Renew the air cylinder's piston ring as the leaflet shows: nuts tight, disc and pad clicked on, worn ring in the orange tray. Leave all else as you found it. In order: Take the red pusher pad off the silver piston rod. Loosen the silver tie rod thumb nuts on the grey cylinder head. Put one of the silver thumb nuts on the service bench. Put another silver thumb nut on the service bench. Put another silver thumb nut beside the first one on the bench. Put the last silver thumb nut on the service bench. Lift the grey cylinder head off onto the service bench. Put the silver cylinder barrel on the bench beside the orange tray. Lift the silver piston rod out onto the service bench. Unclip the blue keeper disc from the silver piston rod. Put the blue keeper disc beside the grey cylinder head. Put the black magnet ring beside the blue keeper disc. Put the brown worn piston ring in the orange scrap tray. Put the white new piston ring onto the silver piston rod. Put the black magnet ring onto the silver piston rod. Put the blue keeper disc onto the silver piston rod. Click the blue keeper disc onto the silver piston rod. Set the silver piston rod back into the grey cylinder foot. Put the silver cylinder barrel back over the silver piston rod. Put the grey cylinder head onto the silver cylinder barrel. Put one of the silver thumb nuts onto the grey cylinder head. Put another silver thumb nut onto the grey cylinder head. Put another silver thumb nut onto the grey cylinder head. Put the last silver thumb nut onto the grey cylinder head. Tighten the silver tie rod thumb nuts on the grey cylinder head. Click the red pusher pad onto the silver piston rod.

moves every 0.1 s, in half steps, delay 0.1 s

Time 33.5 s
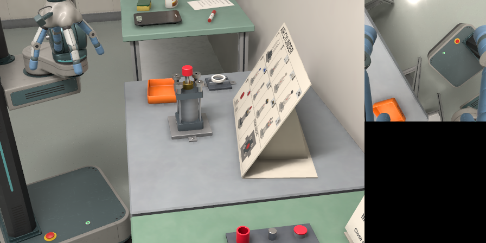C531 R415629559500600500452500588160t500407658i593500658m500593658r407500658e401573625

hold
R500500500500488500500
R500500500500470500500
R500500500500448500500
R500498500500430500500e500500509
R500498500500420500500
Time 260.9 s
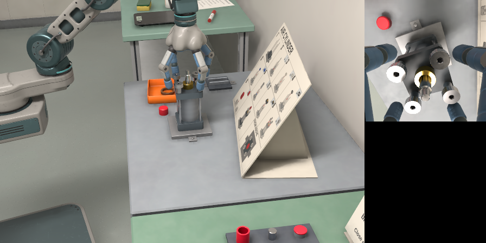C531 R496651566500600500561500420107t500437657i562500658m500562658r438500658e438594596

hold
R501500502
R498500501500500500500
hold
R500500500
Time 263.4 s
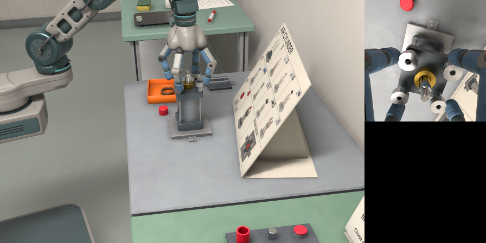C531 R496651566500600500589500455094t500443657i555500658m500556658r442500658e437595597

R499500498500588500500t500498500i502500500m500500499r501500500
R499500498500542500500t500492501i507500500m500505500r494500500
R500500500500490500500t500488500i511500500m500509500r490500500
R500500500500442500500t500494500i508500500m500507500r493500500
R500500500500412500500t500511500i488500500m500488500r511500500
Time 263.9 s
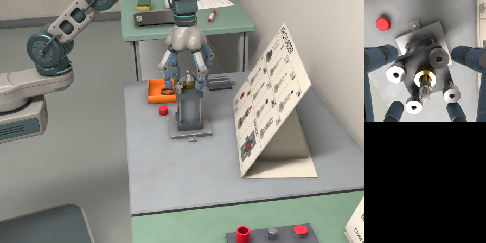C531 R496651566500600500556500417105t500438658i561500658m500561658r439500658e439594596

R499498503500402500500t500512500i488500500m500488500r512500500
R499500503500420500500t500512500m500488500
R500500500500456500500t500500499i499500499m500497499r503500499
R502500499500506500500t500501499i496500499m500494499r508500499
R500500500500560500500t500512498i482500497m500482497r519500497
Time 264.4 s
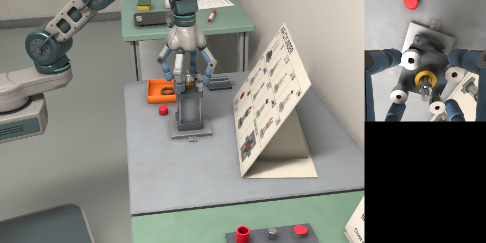C531 R496651566500600500596500471088t500447658i553500658m500554658r445500658e436595597

R500500500500594500500t500513499i483500498m500483498r517500498
R498500501500608500500t500508500i491500499m500490499r511500499
R499500498500588500500t500497500i503500500m500500499r501500500
R499500498t500492500i508500500m500505500r495500500
R500500500500490500500t500488500i511500500m500510500r490500500
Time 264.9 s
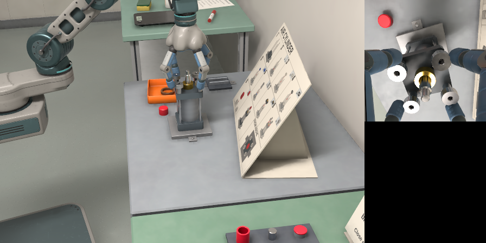C531 R496651566500600500555500417091t500446658i555500658m500556657r445500658e439594596

R500500500500442500500t500494500i507500500m500507500r493500500
R500500500500412500500t500512500i489500500m500488500r511500500
R500498500500402500500t500512500i489500500m500488500r511500500
R500500500500422500500t500511500i489500500m500488500r511500500
R501500502500456500500t500500499i498500499m500497499r503500499
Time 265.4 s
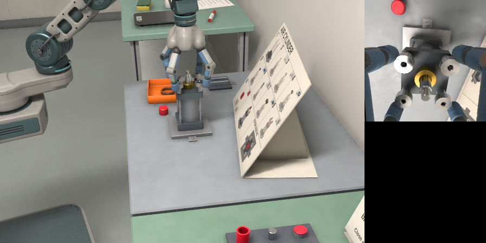C531 R496651566500600500589500454098t500442658i559500658m500559658r440500658e437595597

R501500502500506500500t500502499i495500499m500495499r505500499
R500500500500560500500t500505499i490500498m500489498r511500498
R500500500500594500500i490500499m500490499r510500499
R498500501500608500500t500504500i495500500m500495500r508500500
R498500501500586500500t500498500i503500500m500502500r501500500
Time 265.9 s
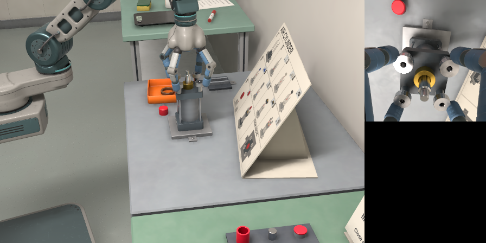C531 R496651566500600500580500440100t500441657i558500657m500559657r439500658e438594597

R499500498500542500500t500493500i507500500m500505500r495500500
R499500498500490500500i510500500m500508500r491500500
R499500498500442500500i506500500m500505500r494500500
R500500500500412500500t500512500i488500500m500488500r511500500
R501500502500402500500t500512500i489500500m500488500r511500500
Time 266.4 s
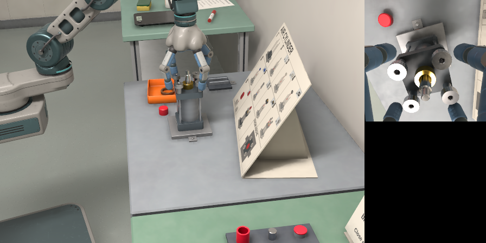C531 R496651566500600500566500425108t500436657i564500658m500563658r436500658e438594596

R500500500500420500500t500507500i489500500m500494500r511500500
R500498500500456500500t500501499i498500499r503500499
R500498500500508500500t500503499i494500499m500493499r507500499
R500500500500560500500t500514498i482500496m500480496r518500496
R500500500500594500500t500513499i484500497m500482497r517500497
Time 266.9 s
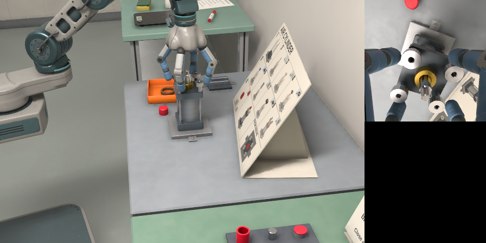C531 R496651566500600500594500467092t500444657i554500657m500555658r445500658e436594597

R500500500500608500500t500508500i491500499m500490499r511500499
R501500497500588500500t500497500i502500500m500499500r501500500e520502486
R499500498500542500500t500492500i507500500m500505500r494500500
R500500500500488500500t500488500i511500500m500510500r490500500
R499500503500442500500t500494500i507500500m500507500r493500500
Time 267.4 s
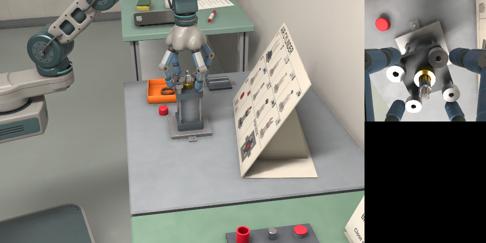C531 R496651565500600500551500414097t500441657i557500657m500557658r443500657e440594595

R498500501500414500500t500512500i488500500m500488500r512500500
R500500500500402500500t500512500i488500500m500488500r512500500
R501500502500420500500t500512500i488500500m500488500r512500500
R501500502500456500500t500500499i497500500m500497500r503500500
R500500500500506500500t500502499i495500499m500495499r507500499
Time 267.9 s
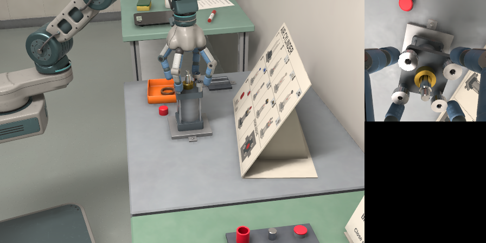C531 R496651566500600500594500466092t500444658i555500658m500555658r443500658e437595597

R500500500500560500500t500505499i490500498m500490498r512500498
R500500500500594500500t500506499i491500498m500491498r510500498
R499500498500608500500t500504500i495500499m500494499r508500499
R499500498500586500500t500497500i503500500m500501500r501500500
R497500499500542500500t500493500i507500500m500505500r495500500
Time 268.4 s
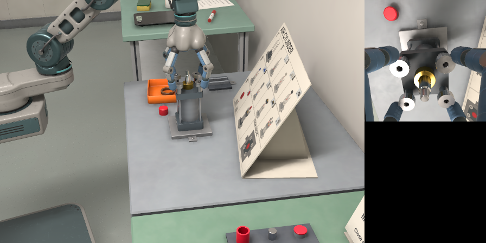C531 R496651566500600500566500425097t500443657i557500657m500559657r441500657e439595596

R498500501500490500500i510500500m500509500r492500500
R500500500500442500500t500496500i506500500m500506500
R500500500500434500500
R501500502500464500500r499500500
R501500502500490500500
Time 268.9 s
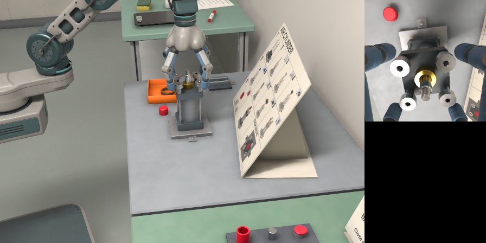C531 R496651566500600500575500434109t500436657i564500657m500564657r436500657e438595596

hold
hold
R500498500500460500500t500507500i493500500m500494500r506500500
R500498500500426500500t500513500i487500500m500488500r512500500
R498500501500438500500t500513500m500488500r512500500
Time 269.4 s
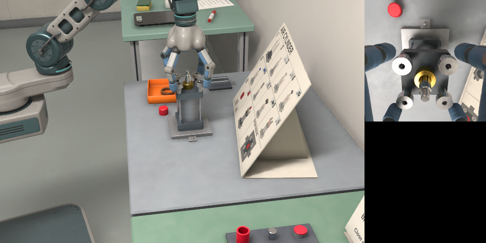C531 R496651566500600500584500446107t500437657i563500657m500563657r436500657e438595597

R500500500500478500500t500499500i489500500m500489500r511500500
R502500499500534500500t500502500i495500500m500495500r505500500
R500500500500580500500t500503499i496500499m500496499r505500499
R497500499500604500500t500505500i499500500m500499500r503500500
R498500496500604500500t500501500i502500500m500501500r501500500
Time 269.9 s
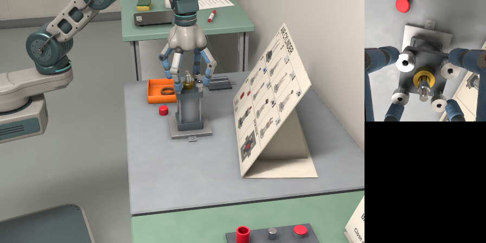C531 R496651566500600500585500448098t500441657i556500658m500558658r439500658e438594597

R498500496500566500500t500493500i507500500m500504500r496500500
R499500498500518500500t500490500
R501500502500464500500t500493500m500505500r495500500
R501500502500424500500t500508500i493500500m500494500r506500500
R499500503500406500500t500512500i488500500m500489500r511500500
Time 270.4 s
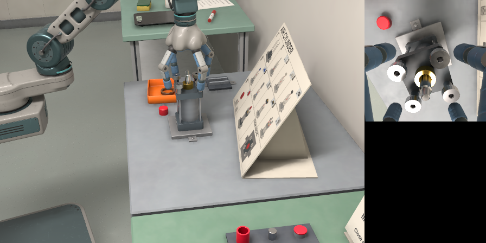C531 R496651566500600500561500420109t500435657i564500658m500564658r436500658e439594596

R499500503500408500500t500512500i488500500m500489500r511500500
R500500500500438500500t500501500i498500500m500498500r502500500
R502500499500478500500t500502499i496500499m500494499r507500499
R500500500500534500500t500510498i485500497m500484497r517500497
R500500500500580500500t500515498i480500497m500480497r521500497
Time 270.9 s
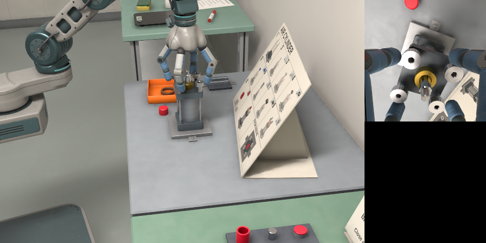C531 R496651566500600500596500470093t500444657i555500658m500556658r443500658e437595597

R500500500500604500500t500510499i487500498m500487498r515500498
R498500496500606500500t500502500i499500500m500496500r507500500
R497500493500572500500t500493500i508500500m500502500r501500500
R496498497500520500500t500489501i511500500m500506500r494500500
R498500501500466500500t500491500i511500500m500508500
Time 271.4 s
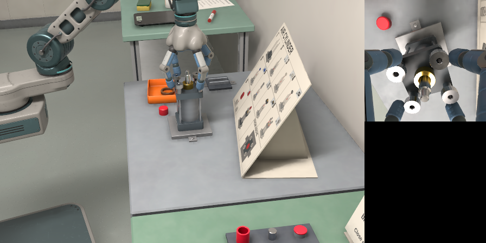C531 R496651566500600500553500415093t500445657i555500657m500557658r444500658e439594596

R501500502500426500500t500508500i493500500m500493500r507500500
R501500502500406500500t500511500i488500500m500488500r511500500
R501500502500408500500t500512500r511500500
R500500500500438500500t500501500i499500500m500497500r504500500
R500500500500478500500t500503499i495500499m500495499r508500499
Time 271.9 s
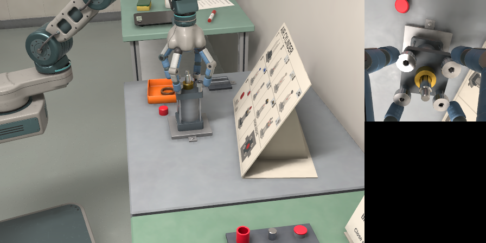C531 R496651566500600500592500460095t500443658i556500658m500557658r441500658e437595597

R500500500500534500500t500506499i490500498m500490498r513500498
R500500500500580500500t500515497i480500496m500480496r521500496
R500500500500604500500t500511499i486500498m500486498r516500498
R498500492500610500500t500502500i500500501m500497500r510500500
R488500488500578500500t500493500i512500500m500506500r506500500
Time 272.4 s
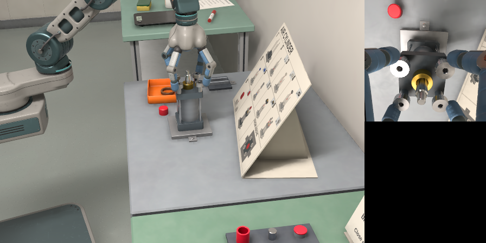C531 R498651567500600500577499436094t500444657i551500657m500557657r431500657e438595597

R491498495500526500500t500488501i514500501m500506500r498500500
R499500503500468500500t500490500i512500500
R500500500501428502500t500508500i493500500m500493500r507500500
R499500503500408500500m500488500r511500500
R501500502500408500500t500512500r511500500
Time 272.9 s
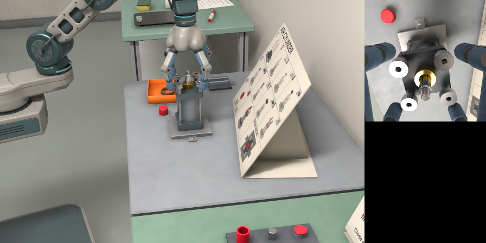C531 R496651566500600500573500432106t500437658i563500658m500562658r438500658e438594596

R501500502500438500500t500502500i499500500m500495500r501500500
R500500500500478500500t500502499i495500499m500493499r508500499
R500500500500534500500t500506499i489500499m500488498r512500498e512502497
R500500500500580500500t500515497i479500496m500479496r521500496
R499500498500604500500t500511499i487500498m500486498r516500498
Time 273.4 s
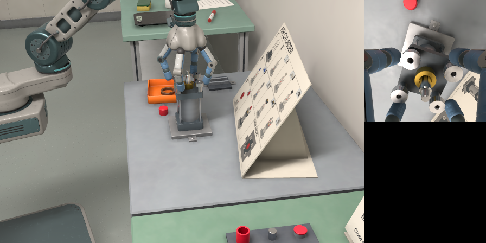C531 R496651566500600500593500463090t500444657i554500657m500554657r444500658e437595597

R494500501500610500500t500505500i497500500m500498500r506500500
R495500498500576500500t500497500i506500500m500504500r499500500
R497500499501524502500t500491500i510500500m500506500r494500500
R500500500500468500500t500491500i510500500m500509500r491500500
R500500500500428500500t500508500i493500500m500493500r507500500
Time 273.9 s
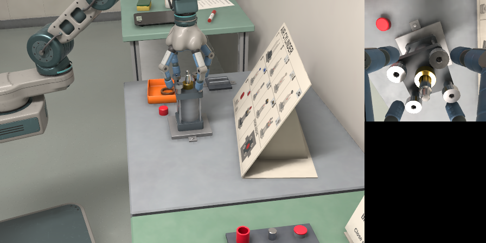C531 R496651566500600500554500416101t500439657i559500658m500559658r440500658e439594595

R500500500500408500500t500512500i488500500m500489500r511500500
R500500500500408500500t500512500m500488500
R501500502500436500500t500502500i498500500m500496500r501500500
R501500502500478500500t500503499i494500499m500493499r507500499
R500500500500534500500t500506499i490500498m500489498r511500498
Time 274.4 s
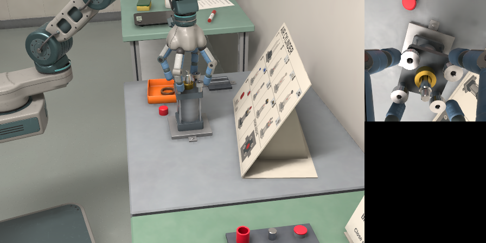C531 R496651566500600500595500469090t500445658i554500658m500555658r444500658e437594597

R500500500500580500500t500515498i480500496m500480496r521500496
R499500498500604500500t500511499i487500498m500486498r515500498
R497500499500610500500t500503500i497500500m500497500r507500500
R497500493500576500500t500494500i508500500m500502500r501500500
R496500495500526500500t500489500i510500500m500504500r495500500
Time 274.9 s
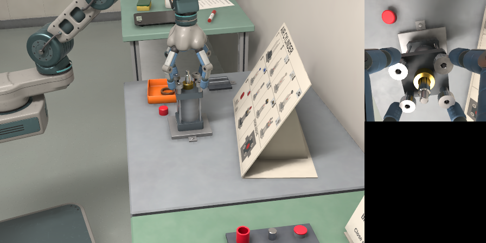C531 R497651566500600500563500422094t500447657i554500657m500560658r440500658e439594596

R498500501500468500500t500490500i511500500
R500500500500428500500t500507500i493500500m500493500r507500500
R501498502500408500500t500512500i488500500m500489500r511500500
R499498503500408500500t500512500m500489500r511500500
R498500501500436500500t500502500i497500500m500496500r502500500
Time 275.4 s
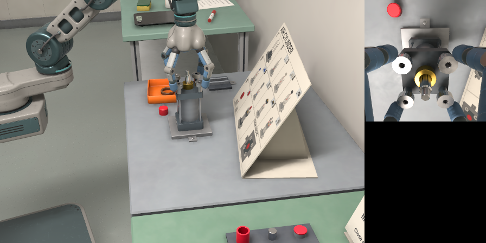C531 R496651566500600500584500445102t500440658i560500658m500561658r440500658e438594597

R500500500500478500500t500502500i495500500m500492499r508500499
R503500501500534500500t500505499i489500498m500488498r512500498
R502500499500580500500t500515498i479500496m500479496r521500496
R499500498500604500500t500511499i486500498m500486498r516500498
R494500501500610500500t500505500i497500500m500499500r506500500
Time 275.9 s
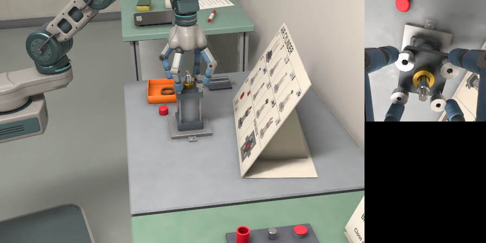C531 R497651566500600500587500450096t500440657i556500658m500555658r440500658e438594597

R495500498500574500500t500496500i506500500m500504500r499500500
R496500497502524499500t500491500i510500500m500506500r494500500
R500500500500468500500
R501500502500434500500t500497500i505500500
R500500500500448500500m500501500
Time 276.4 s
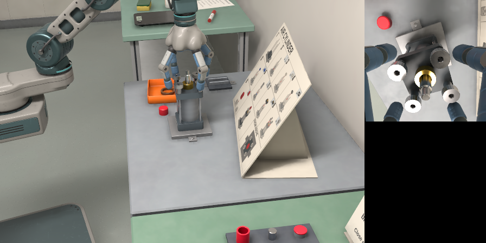C531 R496651566500600500561500421107t500436658i563500658m500563658r438500658e439594596

R498500501500480500500
hold
R501500502500500500500
hold
R500500500500478500500t500512500i489500500m500489500r511500500
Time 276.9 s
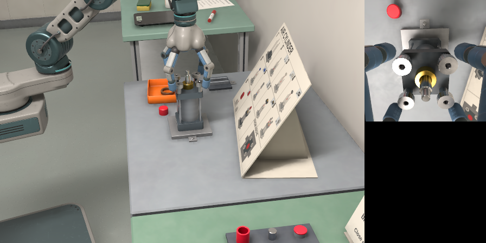C531 R496651566500600500578500437109t500436658i564500658m500564658r436500658e438594597

R500500500500440500500
R500500500500432500500t500512500i488500500m500495500r511500500
R500500500500456500500t500500499i500500499m500499500r503500500
R502500499500506500500t500502499i496500499m500495499r505500499
R500498500500560500500t500509498i484500497m500482497r517500497
